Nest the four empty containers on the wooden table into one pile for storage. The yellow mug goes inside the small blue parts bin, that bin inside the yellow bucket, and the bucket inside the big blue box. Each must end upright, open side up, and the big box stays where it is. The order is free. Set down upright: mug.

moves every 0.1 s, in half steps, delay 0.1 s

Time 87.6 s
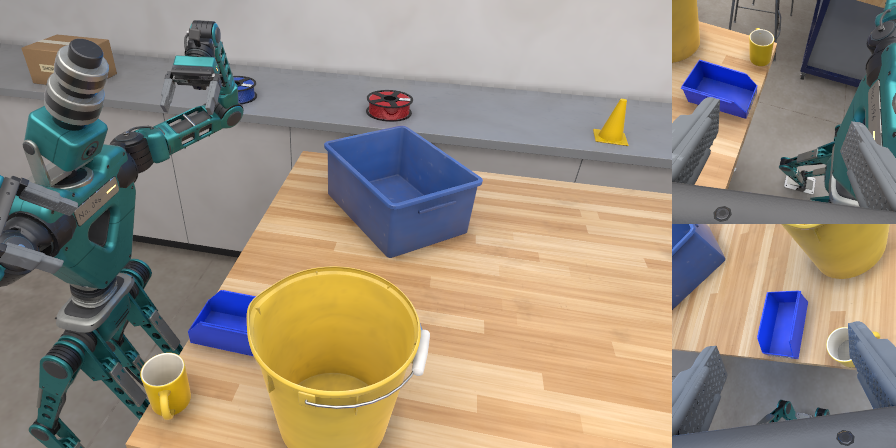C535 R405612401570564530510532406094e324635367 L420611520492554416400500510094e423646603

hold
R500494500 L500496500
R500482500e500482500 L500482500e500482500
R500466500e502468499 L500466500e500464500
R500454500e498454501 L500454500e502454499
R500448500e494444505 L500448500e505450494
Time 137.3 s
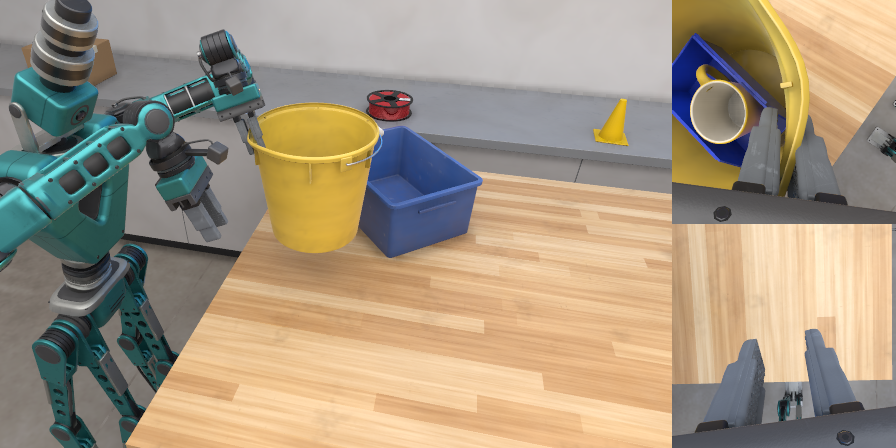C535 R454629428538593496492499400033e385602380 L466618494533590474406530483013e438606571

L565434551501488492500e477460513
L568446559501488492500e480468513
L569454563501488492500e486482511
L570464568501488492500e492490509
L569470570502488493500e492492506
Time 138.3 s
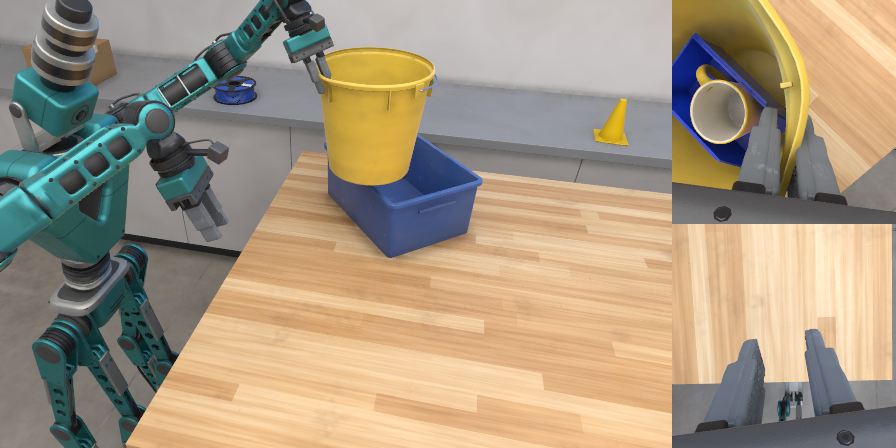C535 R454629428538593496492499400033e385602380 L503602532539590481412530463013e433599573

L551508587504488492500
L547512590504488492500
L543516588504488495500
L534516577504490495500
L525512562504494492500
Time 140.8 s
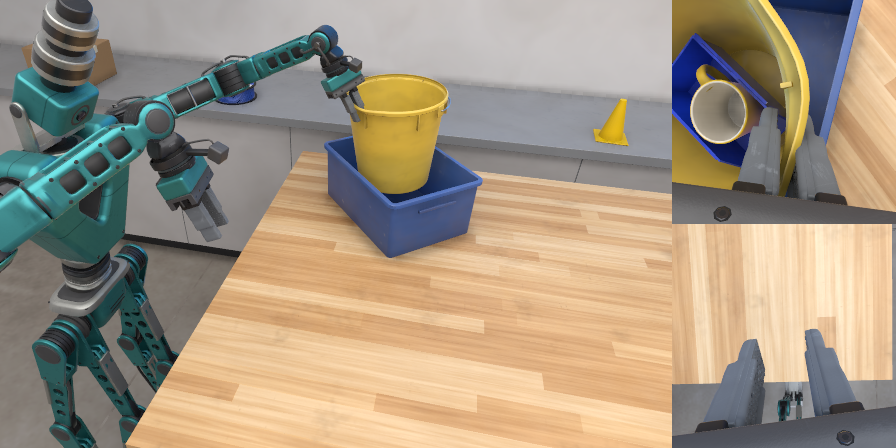C535 R454629428538593496492499400033e385602380 L521638563545588488419535452013e432619591

L500562500
L501552502
L500542503
L498534501504500492500
L498524501
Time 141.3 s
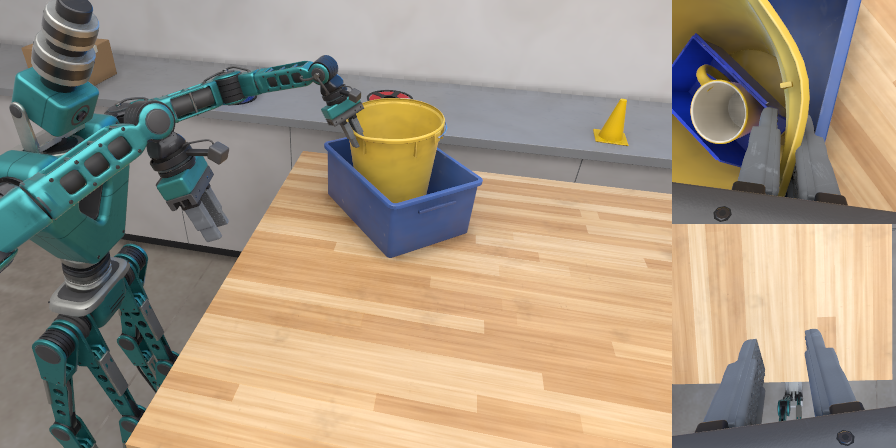C535 R454629428538593496492499400033e385602380 L521654563546588488419535453013e430626595

L500512500
L500500500
L501494502
hold
hold
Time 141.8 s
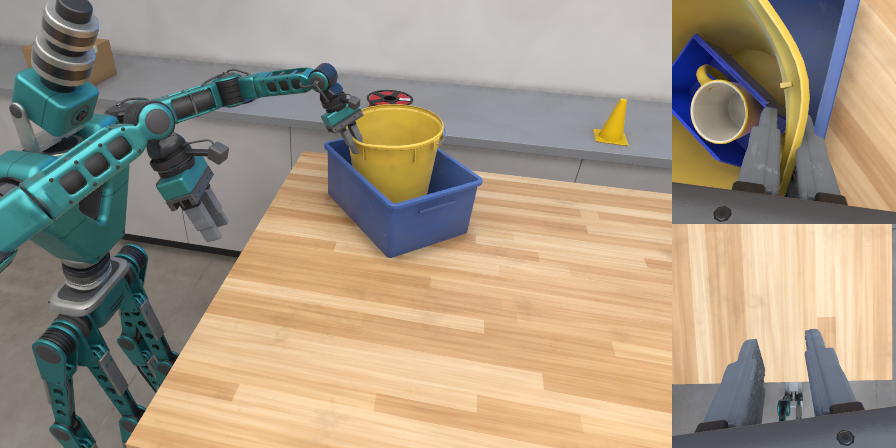C535 R454629428538593496492499400033e385602380 L521657563546588488419535452013e429627596

hold
hold
L500490500
hold
L501490502
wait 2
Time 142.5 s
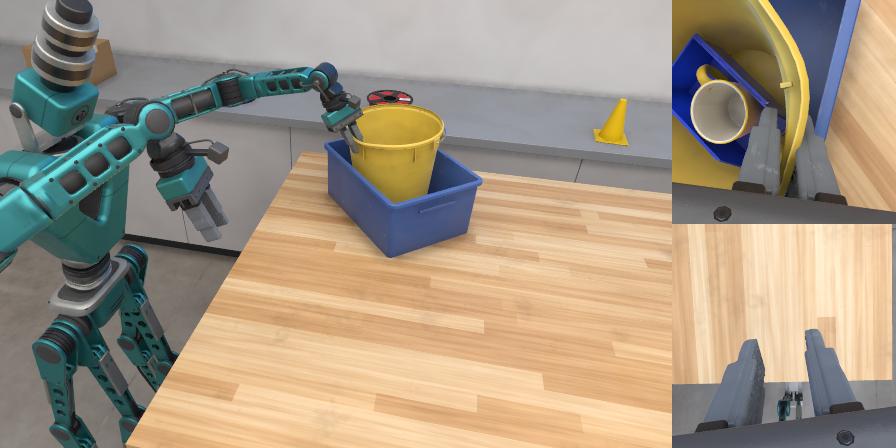C535 R454629428538593496492499400033e385602380 L521656563546588488419535452013e430627595

L502496499502500499537
hold
hold
hold
hold
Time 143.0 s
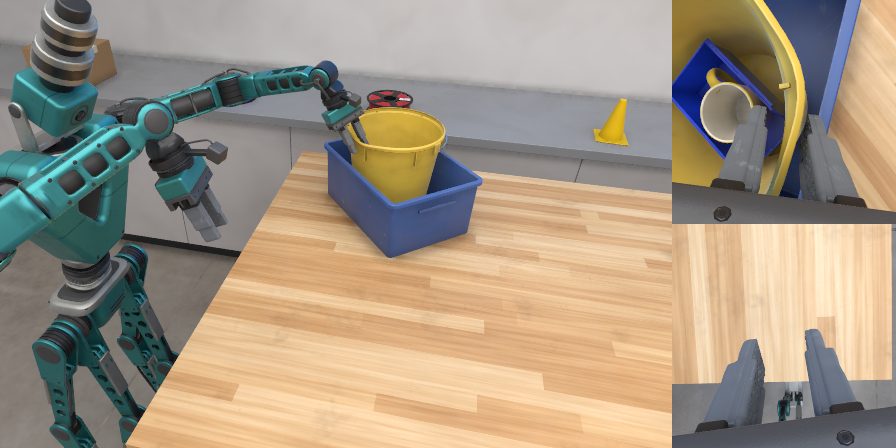C535 R454629428538593496492499400033e385602380 L521655563546588488420536453038e430627595

hold
L498502501500500500500
hold
L500502500
hold
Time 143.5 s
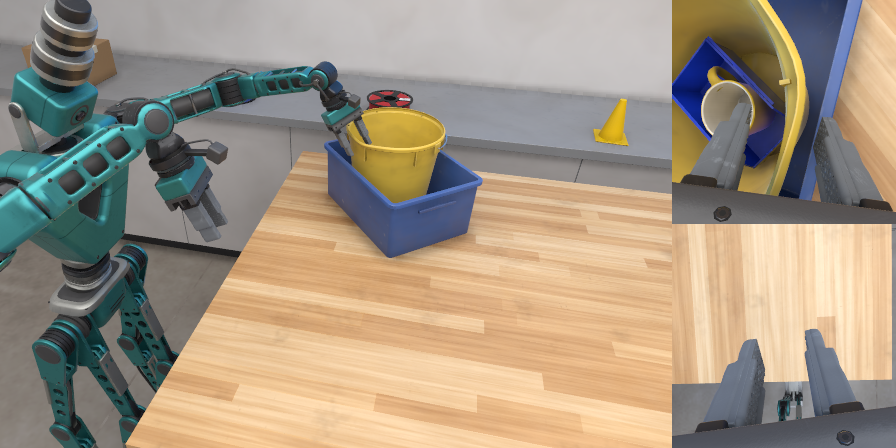C535 R454629428538593496492499400033e385602380 L521656563546588488420536453050e430627595

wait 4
L497502500
hold
hold
hold
L490480503
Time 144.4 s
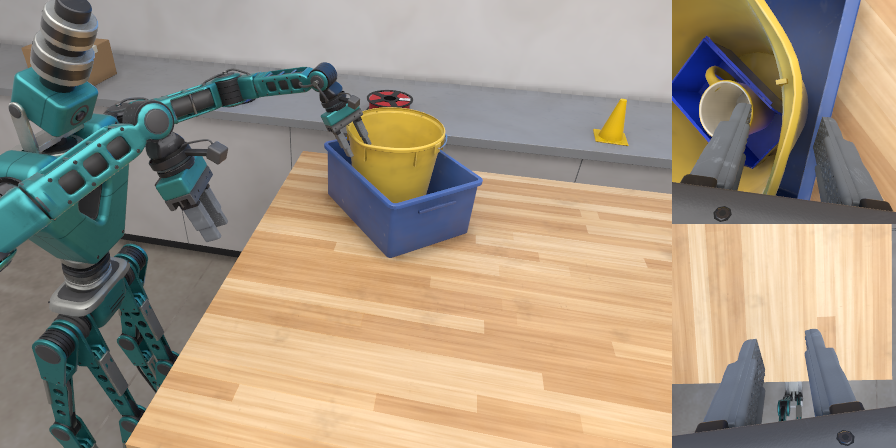C535 R454629428538593496492499400033e385602380 L521656563546588488420536453050e429627596

L478456507
L466436508
L457430510
L446434509
L438442505
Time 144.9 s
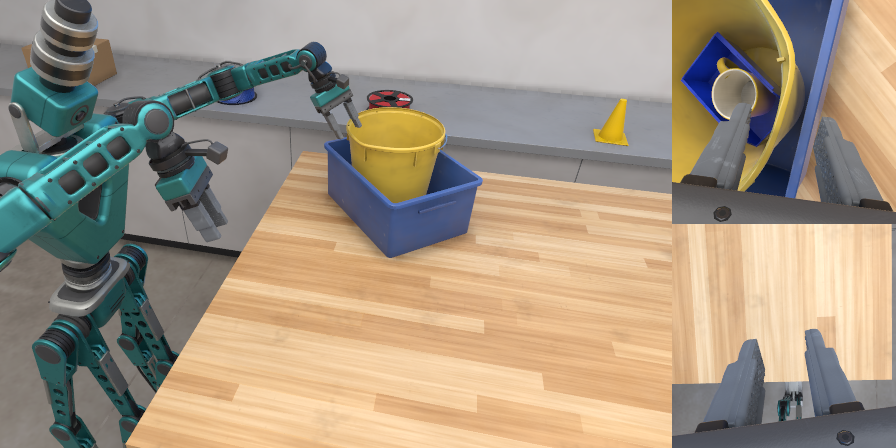C535 R454629428538593496492499400033e385602380 L511641565547588488420536453050e425623600

L442452504
L454462503
L476480501
hold
hold
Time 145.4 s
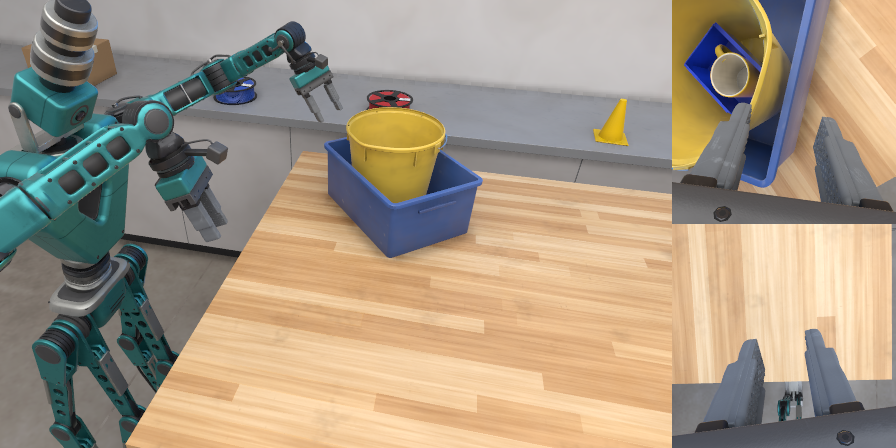C535 R454629428538593496492499400033e385602380 L501632566547588488420536453050e420621604

hold
L499500498
hold
hold
hold
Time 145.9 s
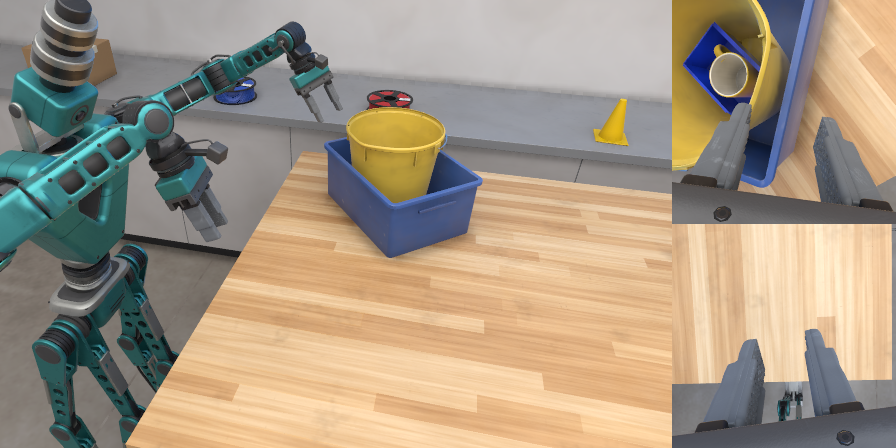C535 R454629428538593496492499400033e385602380 L501632565546588488420536453050e420621604

hold
hold
hold
hold
hold
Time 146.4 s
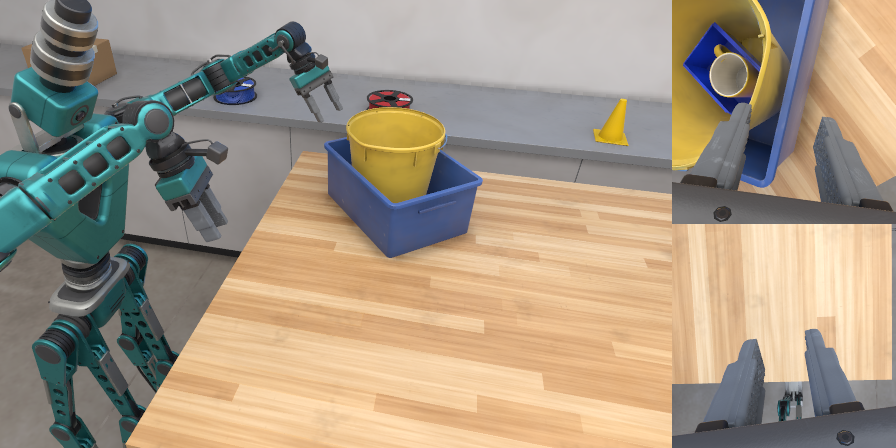C535 R454629428538593496492499400033e385602380 L501632565546588488420536453050e420621604

done
